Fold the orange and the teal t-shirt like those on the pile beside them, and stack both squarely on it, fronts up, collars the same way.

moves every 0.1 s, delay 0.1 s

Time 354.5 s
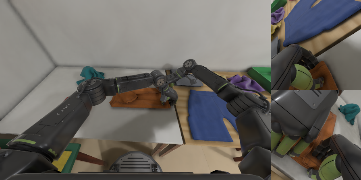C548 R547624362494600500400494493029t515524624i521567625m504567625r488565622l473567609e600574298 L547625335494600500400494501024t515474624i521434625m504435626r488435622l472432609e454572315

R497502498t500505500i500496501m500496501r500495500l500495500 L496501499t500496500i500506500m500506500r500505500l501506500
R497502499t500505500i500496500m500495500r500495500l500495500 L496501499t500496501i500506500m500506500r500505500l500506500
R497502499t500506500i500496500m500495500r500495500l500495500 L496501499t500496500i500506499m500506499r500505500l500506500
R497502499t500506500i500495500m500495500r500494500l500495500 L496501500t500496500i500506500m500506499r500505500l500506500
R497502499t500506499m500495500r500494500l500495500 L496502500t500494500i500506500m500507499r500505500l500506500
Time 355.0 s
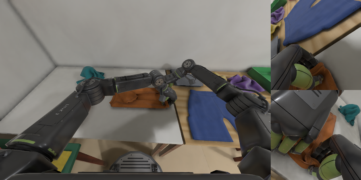C548 R546624362494600500400494493015t515530625i521560625m504560625r488558622l472559609e599574298 L546625335494600500400494501010t515468625i521442626m504443626r488443622l472442609e453572315

Rt499506499i500496500m500495500r500494500l500495500 Lr500505500l500506500
Rt499506500i500495500m500495500r500494499l500495500 Lt500495500i500507499m500506500r500505500l500506500
Ri500495500m500495500r500494499l500495500 Lt500499499i500508498m500506499r500505500
Rt500506500i500494500m500495500 Lt500496499i500507498m501504499r500504500
Rt500508499i500493499m500494500 Lt502482494i499510496m501506496
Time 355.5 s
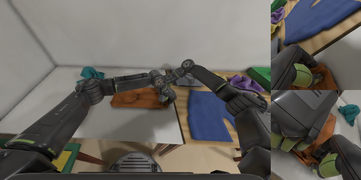C548 R545624362494600500400494493004t515535625i521555626m504554626r488549622l472551609e599574298 L545625335494600500400494501002t514465625i521447626m503449627r488450622l472450610e453572315

Rt500505499i500495499m500498500 Lt504468487i498516493m501508495
Rt501520493i499489496m501494497 Lt505459480i498521490m501511493
Rt503534486i498482493m501491495 L498502499t506461480
Rt505543478i497477489m501488493
hold
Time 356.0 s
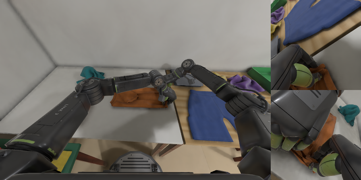C548 R545624362494600500400494493002t515536626i521553626m504552626r488547621l472549609e599574298 L545625335494600501400494501000t514462624i519447626m503449626r488452622l472451610e452572315

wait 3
R500502499 L498501499
R500498499 L498496499
R499492499500501499500 L497490499500501499500
R497485499500501498500 L496485499500501498500
R495481498500501498500 L495482499500501498500e495491503
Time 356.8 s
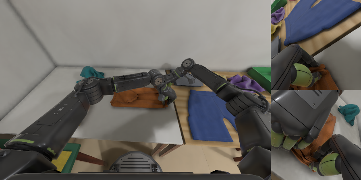C548 R545623361495600500400495493001t516537626i522553626m504553626r488547621l472549609e599573298 L544623335495600500400495502000t514461624i520447626m503450626r488453622l472451610e451571315

R493480498500501498500 L494480498e494489503
R493479499 L493479499500500498500e493491503
R491479499500500498500 L491478499e490492502
R489478500 L489479499500501498500e489492502
R487479500500500498500 L488479500500501498500
